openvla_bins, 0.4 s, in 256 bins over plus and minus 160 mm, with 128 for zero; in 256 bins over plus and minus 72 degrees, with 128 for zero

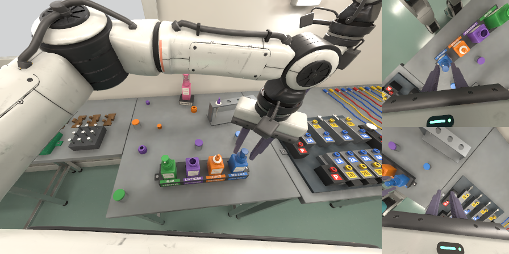R 336 -87 423, 0 64 77, 81 -45 38, 28. L 160 73 385, 0 64 77, -89 -35 29, 36. Base. Camera 485, 0 -64 -77

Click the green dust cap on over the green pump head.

112 123 136 127 118 114 107 128 127 127 128 128 128 71 128 128 128
